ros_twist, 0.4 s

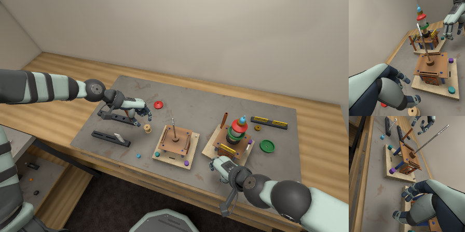R 390 -144 93, 0 0 -100, 71 71 0, 32, tips 13 17 105, 20 62 105, 5 62 105, -8 34 55. L 475 160 162, -24 -26 -93, -76 65 1, 19, tips 12 -17 105, 12 -62 105, 5 -36 62, -8 -34 56. Base. Camera 219 -87 675, 50 23 -83, 32 -94 -7

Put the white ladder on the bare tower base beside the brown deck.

right_twist: {linear: {x: 0.000, y: 0.000, z: 0.000}, angular: {x: 0.00, y: 0.00, z: 0.00}}
right_gripper: {position: 0.032}
right_thumb: {thumb_x: 0.000, thumb_y: 0.000, thumb_z: 0.000}
right_index: {index_x: 0.000, index_y: 0.000, index_z: 0.000}
right_middle: {middle_x: 0.000, middle_y: 0.000, middle_z: 0.000}
right_ring: {ring_x: 0.000, ring_y: 0.000, ring_z: 0.000}
left_twist: {linear: {x: -0.046, y: 0.094, z: -0.009}, angular: {x: 0.26, y: -0.15, z: 0.60}}
left_gripper: {position: 0.012}
left_thumb: {thumb_x: 0.002, thumb_y: -0.006, thumb_z: -0.001}
left_index: {index_x: 0.001, index_y: 0.010, index_z: -0.002}
left_middle: {middle_x: 0.000, middle_y: 0.000, middle_z: 0.000}
left_ring: {ring_x: 0.000, ring_y: 0.000, ring_z: 0.000}
cmd_vel: {linear: {x: 0.000, y: 0.000}, angular: {z: 0.000}}
